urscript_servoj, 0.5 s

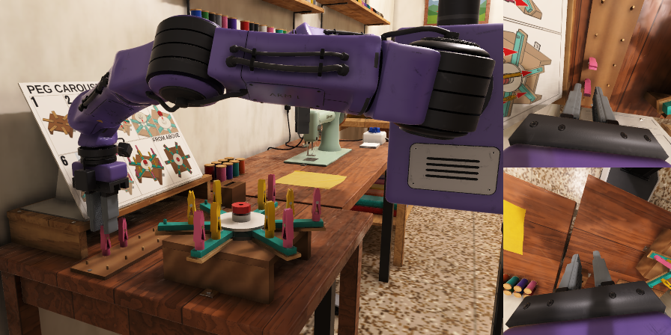R joints 136 72 59 129 -34 -113 64, 380 -261 216, 0 0 -100, -45 89 0, 24. L joints 99 21 61 58 86 87 -88, 639 177 69, 0 0 -100, -100 7 0, 24. Torso joints 675. Base. Camera 69 793 346, 38 -90 -21, -92 -39 -1
servoj([2.3723, 1.2581, 1.0353, 2.2552, -0.6012, -1.9678, 1.1143]) # right
rq_move(190) # right
servoj([1.7345, 0.3621, 1.0611, 1.0120, 1.5088, 1.5235, -1.5298]) # left
rq_move(190) # left
set_torso([0.675])
set_base([0.000, 0.000, 0.0000])

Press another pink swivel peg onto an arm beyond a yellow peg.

servoj([2.3708, 1.2558, 1.0352, 2.2528, -0.6018, -1.9665, 1.1129]) # right
servoj([1.7147, 0.3527, 1.0577, 1.0004, 1.5032, 1.5053, -1.5206]) # left
rq_move(255) # left
set_base([0.000, 0.000, 0.0002])
